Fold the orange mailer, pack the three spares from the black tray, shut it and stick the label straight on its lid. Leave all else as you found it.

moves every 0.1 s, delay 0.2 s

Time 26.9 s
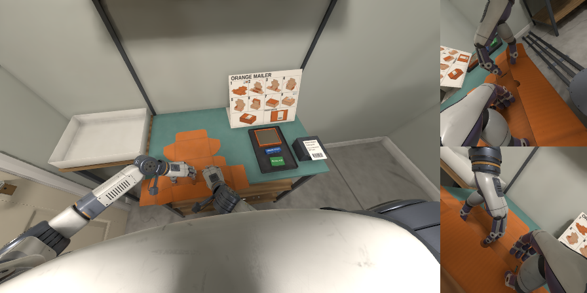C557 R485665310489597524461474588035t514525624i521574625m504574625r488575622l473577609e569630232 L454674313500600501403501476071t515497624i520410625m504412624r488410622l473411609e384608246 E491557

R502494498t501497500
R503481491t499503500e506497493
R504480478t498507500e509495484
R506487467t497510500e512491474
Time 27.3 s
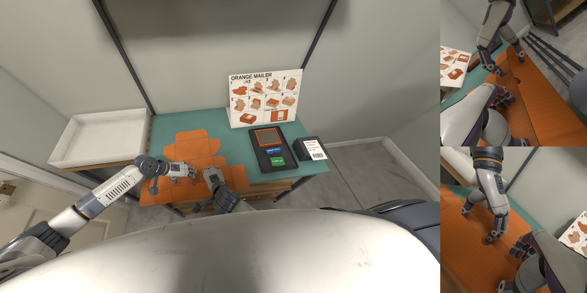C557 R485665309490597522461475589054t521506625i521574625m504574625r488575622l473577609e570630230 L454673313500600501403501476071t516497624i521410625m504412624r488410622l473411609e384608245 E491557

R507496460t496511499e513488467
R505500465t496508499e511488470
R503502479t497505499e507492482
Re503497494
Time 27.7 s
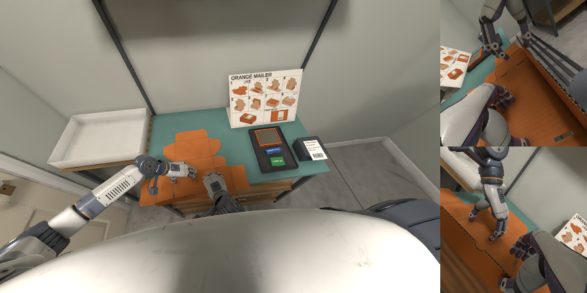C557 R488658297489597524461474588045t518514625i521574625m504574625r488575622l473577609e574627221 L454674313500600501403501477071t516497624i521410625m504412624r488410622l473411609e384608245 E491557

hold
hold
hold
hold
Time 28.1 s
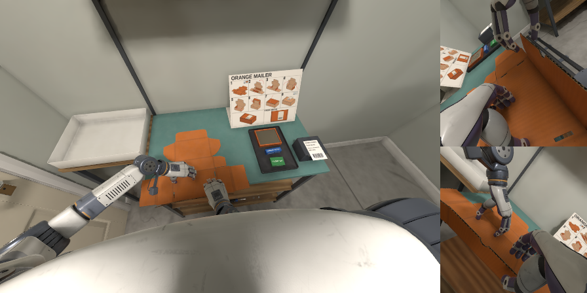C557 R488659291489597524461474588040t515519624i521574625m504574625r488575622l473577609e575625217 L454674313500600501403501477071t516497624i521410625m504412624r488410622l473411609e384608245 E491557

R515490498t500492500i500508500m500509500r500509500l500508500 L498504497i500501501m500499501
R532480495t500480500i500520500m500519500r500517501l500515499 L498496497t499498501m500498501
R544480498t500479500i500521500m500520500r500517500l500516498 L499489498t499500500i501500500r500499500l499497499
R547489504m500514500r500514500e547480505 L500484502500499500500m500499500
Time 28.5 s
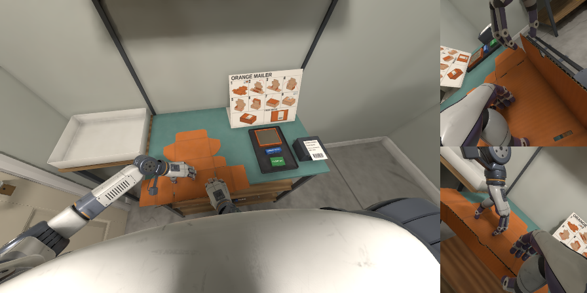C557 R492656290490597524461474588049t515515624i521579626m504579625r488579622l473582609e577624216 L454673312500600500403500477070t516496624i521410626m504411625r488410622l473411609e385608244 E491557

R547501514497501501500r500508499l500505498e547481517 L499488514499492498500i500499500
R542511523493502502500l500503499e542484527 L498495528498485496500t500501500
R532519532491502502500l500503499 L498500537497481495500
R524524539490502502500 L498501539497481495500
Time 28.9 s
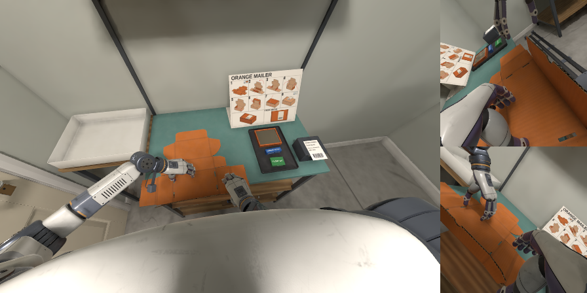C557 R510653293489597521462476589085t515497624i521597626m504597626r488597622l473595607e595617218 L454668315502600499405501470072t515496624i521410626m504410625r488409622l472409609e383607245 E491557

R518526541490502502500 L498500538498481496500
R515527541490502503500 L498499537498481496500
R512532534490502503500 L499499537498481496500
R509535527490502503500 L500499538498480495500
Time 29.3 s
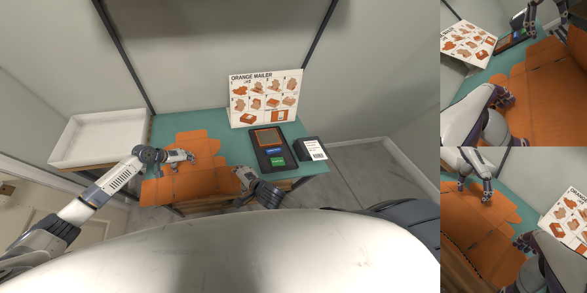C557 R520662307486599508465488593085t515497624i521597626m504597626r488598621l472598606e605615232 L453669330509600496416506446072t515497624i521410626m504410625r487409622l472409609e388610249 E491557

R505524514 L500499538498480495500
R502509505 L500499539498481495500
R500501499500500500500 L500499539498481496500
L500499539498481496500
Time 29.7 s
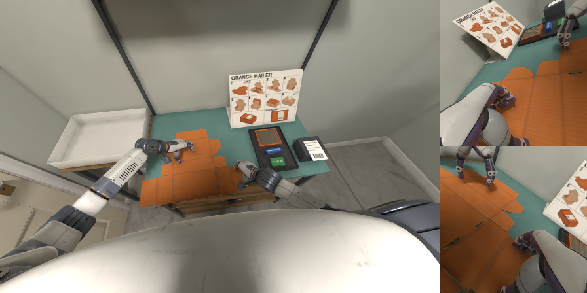C557 R523673316483598497467497594085t515497624i521597626m504596625r488598621l472598606e605616243 L453668345517599496434508425072t515497624i521410626m504410625r487409622l472409609e394612255 E491557

L500498540498481496500
L500498541498480496500
L501498541498480496500
L501499541498480496500
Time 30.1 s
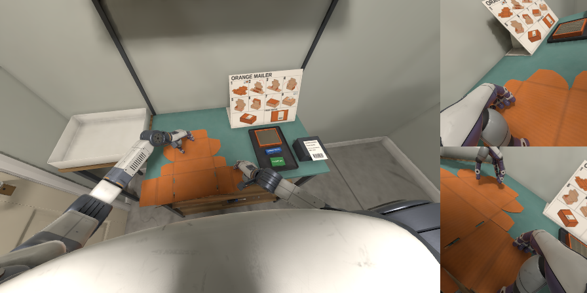C557 R523673316483599498467497594085t515497624i521597626m504597625r488598621l472598606e605616244 L454667361524597498457509410072t515497624i521410626m504410625r488409622l472409609e403614263 E491557

L501498542498481496500
Rm500499500 L501498543498481496500
L501498544498481496500
L501498540498482496500
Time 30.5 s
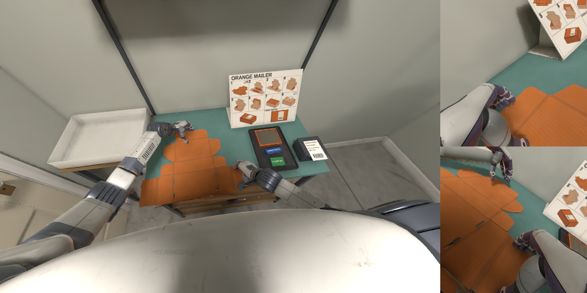C557 R523673316483599498467497594085t515497624i521597626m504597625r488598621l472598606e605616244 L454666378530595502483507402072t515497624i521410626m504410625r488409622l472409609e413613273 E491557

L500498526499488498500
hold
Rm500499500
L500500500500500500500
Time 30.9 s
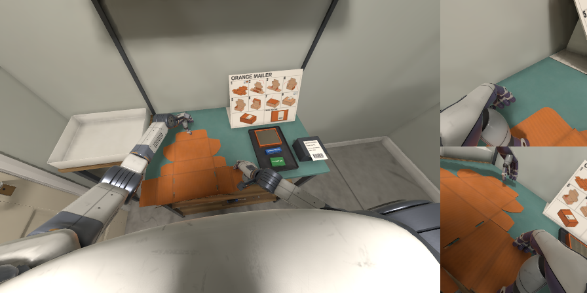C557 R523673316483598498467497594086t515497624i521597626m504597625r488598621l472598606e605616243 L455666391534594505503505400072t515497624i521410626m504410625r488409622l472409609e423608284 E491557

Rt499500500
Rm500499500
hold
R500501500
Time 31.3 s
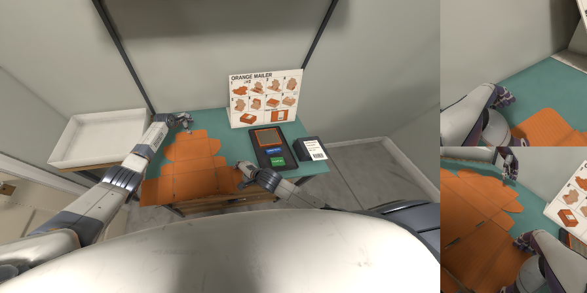C557 R523673316483599497467497594085t515497624i521597626m504597625r488598621l472598606e605616244 L455666392534594506504505400072t515497624i521410626m504410625r488409622l472409609e424608285 E491557

Li500499500
Rt500501500 Lt516491502i501491498m500496501r500499500
Lt545467494i502478494m500483501r499490499l499496498
Lt556441478i504458481m500461494r498475495l496488495
Lt537425459i505457474m500452485r496456483l491477486
Lt498429455i504473480m500462482r496462482l489472479
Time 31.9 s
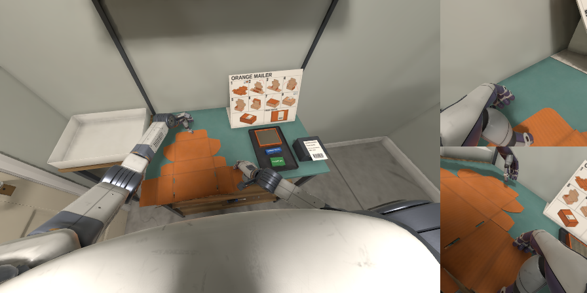C557 R523673316483599497467497594085t515496624i521597626m504597625r488598621l472598606e605616244 L455666391534594506504505400070t534487626i522400624m504404626r487407622l472409608e424608285 E491557

Lt484455470i502489489l491479482
Lt486480487i500498498m500490490r499490491l496490491
Lt493494496i499508506m500498497
Lt499500501i498530515m500517509r501507505
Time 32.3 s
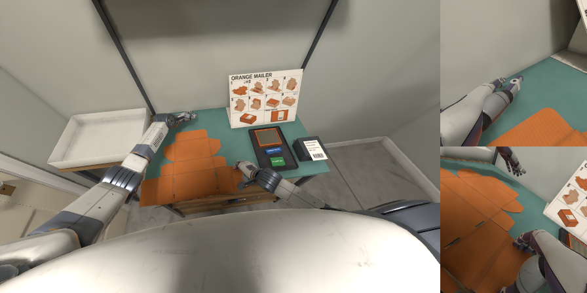C557 R523673316483599498467497594085t515496624i521597626m504597625r488598621l472598606e605616244 L455666391534594506504505400032t565403578i527359600m504354609r483361604l462382592e424608285 E491557

Lt503504503i497550510m501545514r502533514l502517510
Lt502504504i498546500m501554505r503551509l505537510
Lt502503503i499530492m501543495r503550498l506546501
Rt500502501m499499501 Lt504504502m500522493r502529494
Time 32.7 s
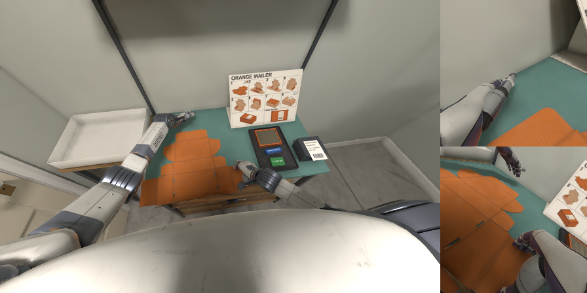C557 R523673316483599498467497594085t515496624i521597626m504597625r488598621l472598606e605616244 L455666391534594506504505400004t560399577i524389613m504371617r484370609l462383592e424608285 E491557

Li500505497m500509496
Lr500504498l501504497
L500501500l501503498
R500504500t500502500i500499500m500499500 L500504499
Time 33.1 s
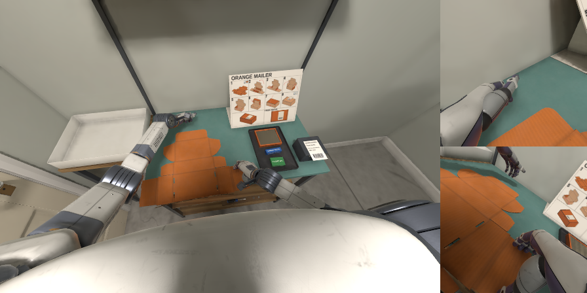C557 R523673316483599498467497594085t515497625i521597626m504597626r488598621l472598606e605616244 L455666391534594506504505400000t563404580i523419605m505415612r487419608l468429593e424608285 E491557

R499507499t500506501i500496501m500498500 L500507498
R500507498503500501500t500510501i500495501m500498500 L501509497
R500506497507500501500 L501510497
R501505496510500502500t501509501 L500511497
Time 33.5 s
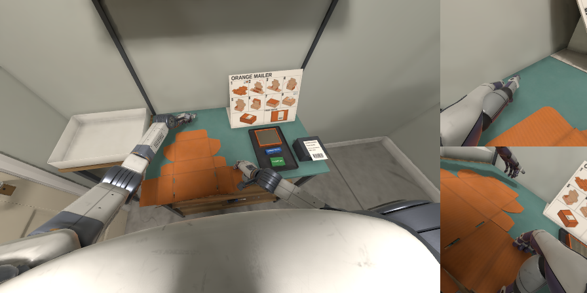C557 R523673317483598498467496594084t515496625i521595626m504596625r488598621l472598606e604616244 L455667391534594506504505400000t565405580i523420605m505416611r487421606l469432591e424608285 E491557

R500505497510500502500t501508501 L500510498
R501506498509500502500t501506501i500501500 L500509498
R500506498508500502500t501505501m500499500 L501509498
Rt501504501i500502500 L500507499
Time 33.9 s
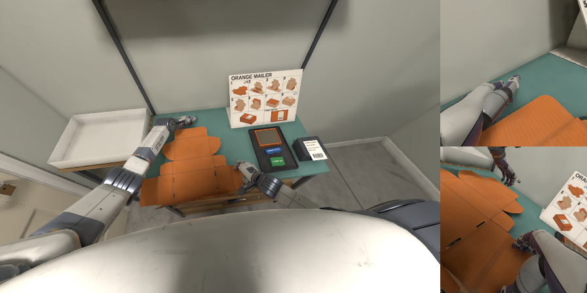C557 R523672316481598507467487593081t514498625i521592627m504596625r488598621l472598606e604616238 L455671390534594506504505400000t565405580i523420605m505416611r487421606l469432591e425609284 E491557

Rt501503500i500502499
Rt501503500i500501499
Rt501506501i500499500
Rt501505501i500499500
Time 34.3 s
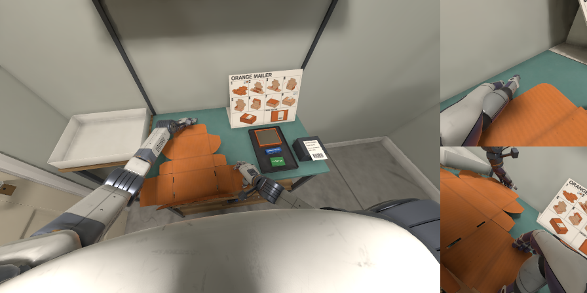C557 R523672316480597513467481592082t514498625i521594626m503596625r488598621l472598606e604616235 L455673389534594506504505400000t565405580i523420605m505416611r487421606l469432591e425610284 E491557

Rt501504501i500501500
Rt501502500m501500500
Ri500502500 L501502503
Rt501501500
L501501502
hold
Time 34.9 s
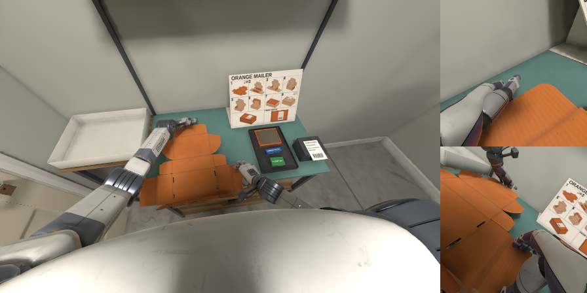C557 R523672316480597513467481592083t514498624i521595626m504596625r488598621l472598606e604616234 L455673389534594506504505400000t565405580i523420605m505416611r487421606l469432591e425610284 E491557

Rt501501500i500501499
hold
Rm500501500e498501496 L501501496
L503500486
R501508500 L504500479
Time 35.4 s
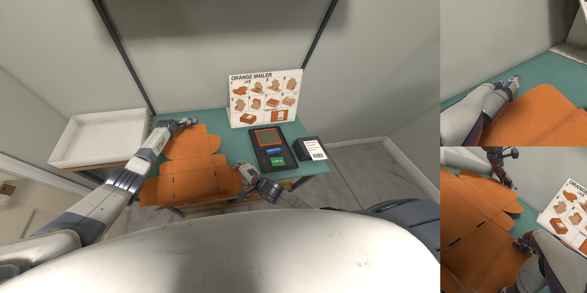C557 R523672316480597513467481592084t514497624i521596625m504596625r488598621l472598606e604616234 L455673389534594506504505400000t565405580i523420605m505416611r487421606l469432591e425610284 E491557

Rt501501501 L503499481
R501508501498501500500 L502498488
R500509503494501499500 L501498494
R500510504491500499500
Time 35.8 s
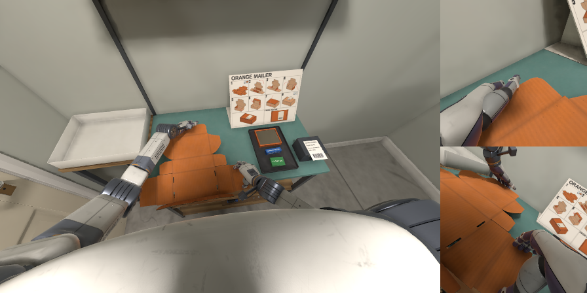C557 R523672316480597513467481592083t514498624i521596625m504596625r488598621l472598606e604616235 L457673382534594506504505400000t565405580i523420605m505416611r487421606l469432591e422615277 E491557

R500511504489500498500t502500500
R501511503490500499500 Ll499500500
R501512501
R501513499 L501491498
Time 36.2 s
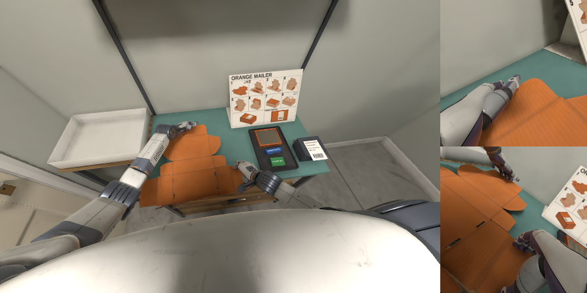C557 R523673316483599500467495594084t513497624i521596625m504595625r488598621l472598606e605616242 L457672381534594506504505400000t565405580i523419605m505416611r487421606l469432591e421615275 E491557

R501515498 L502475494
R502516498 L502464489l501500500
L503462484501502500500
R502516497 L503464482e481502487
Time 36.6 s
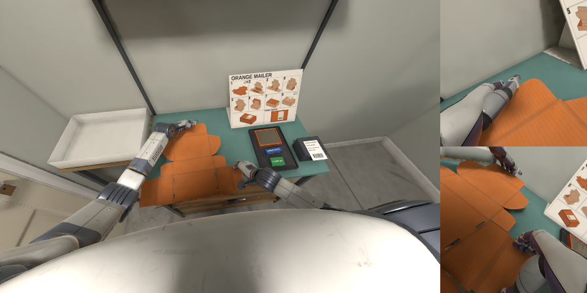C557 R522674317483598497466497594085t514495624i521596625m505594624r488598621l472598606e605616245 L457666379534594506504505400000t565405580i523419605m505416611r487421606l468432591e420616274 E491557

L504465481500503500500
L504466479500504500500i500502500
L504467475499505500500
L504468471498506500500
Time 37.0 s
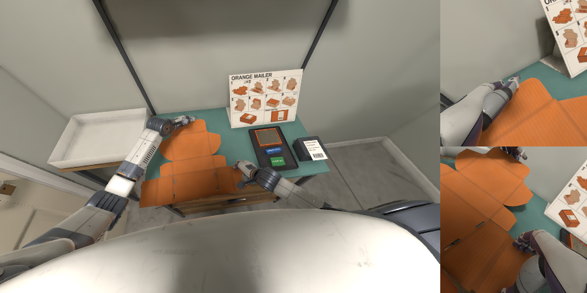C557 R523673317483599497466497594085t514495624i521596625m505594624r488598621l472598606e605616245 L458651372534594506501506400000t565405580i523418605m505416611r487421606l469431591e413617269 E491557

L504468470497507499500i499503499
R502516498 L504468470498507499500
L503469471498507499500i500503499
L502471469496508499500
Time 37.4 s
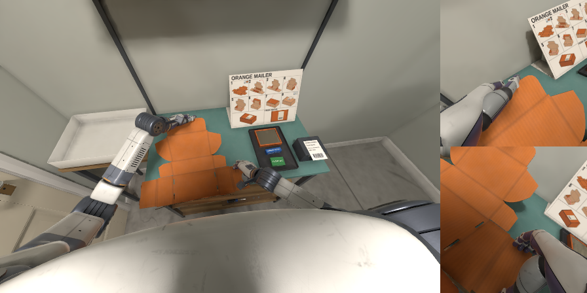C557 R522673317483599497466497594085t513495624i521596625m505594624r488598621l472598606e605616246 L459637360535594502493504400000t565405580i523419605m505416611r487421606l469431591e406616264 E491557

L501476467493509498500
L499480465492510498500
L499482464491511498500
L499482463491512498500
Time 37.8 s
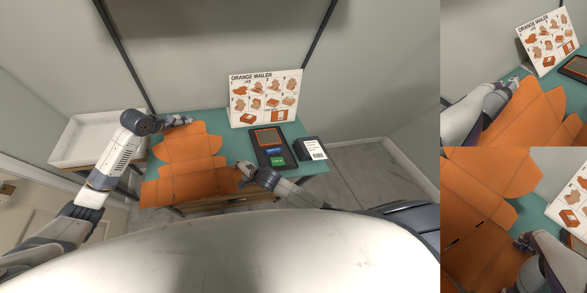C557 R522673317483599497466497594085t513495624i521596625m505594624r488598621l472598606e605616246 L460626346536593492482499402000t565405580i523420605m505416611r487421606l469432591e399614261 E491557

L499481463491512497500i500501500
L498486465492513496500
L497493467493515495500
L496499470495517495500
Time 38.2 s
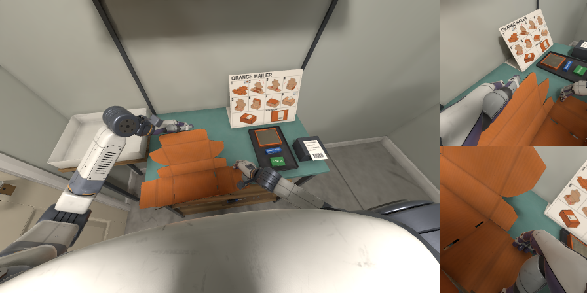C557 R522673317483599497466497594085t513495624i521596625m505594624r488598621l472598606e605616246 L460619329536590476467489406000t565405580i523420605m505416611r487421606l469432591e393610258 E491557

L496501471495518495500
L496501471496518494500i500501500
L496502471496519494500i501500500
L494510473497518494500
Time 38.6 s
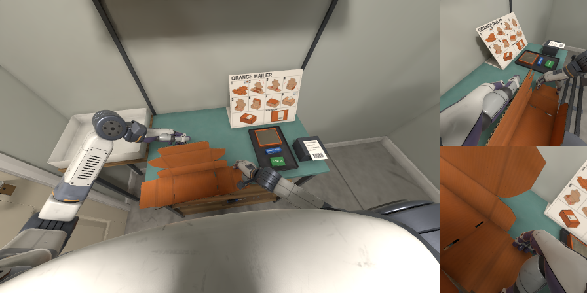C557 R522673317483599497466497594085t513495624i521596625m505594624r488598621l472598606e605616246 L458617316535586462445486418000t565405580i523420605m505416611r487421606l469432591e388608253 E491557

L491522478498517493500
L489533480499516492500
L487538481499517492500i499500500
L488540486500515493500
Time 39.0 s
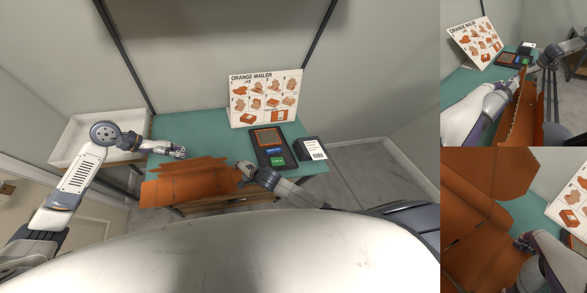C557 R522673317483599497466497594085t513495624i521596625m505594624r488598621l472598606e605616246 L455623304532581452426490434000t565405580i524420605m505416611r487421606l469432591e385608246 E491557

L490541496501511496500
L492544504501508498500
L493545507501506499500
L494541509502505500500i500500501
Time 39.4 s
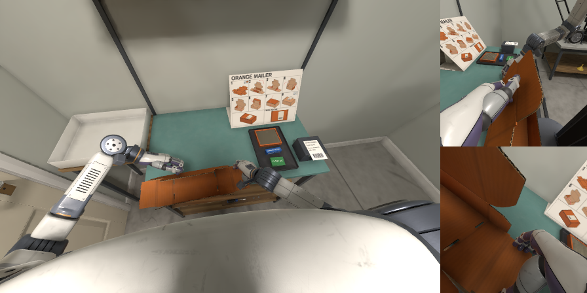C557 R522673317483599497466497594085t513495624i521596625m505594624r488598621l472598606e605616246 L450638299529579447414497449000t565405580i523420604m505416611r487421606l469432591e386610240 E491557

L496536511
L498531514503501501500
L499529514503500501500
L499523511
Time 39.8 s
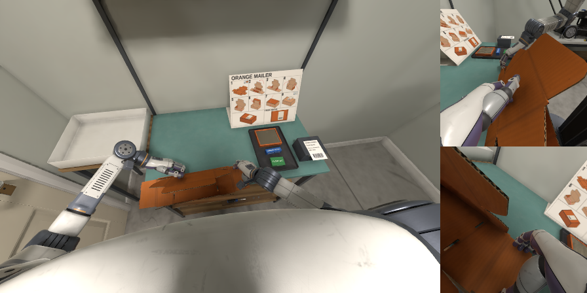C557 R522673317483599497466497594085t513495624i521596625m505594624r488598621l472598606e605616246 L447654303527580446411499454000t565405580i523420605m505416611r487421606l469432591e390613242 E491557

L500513506
Li500499500
L500501502
hold
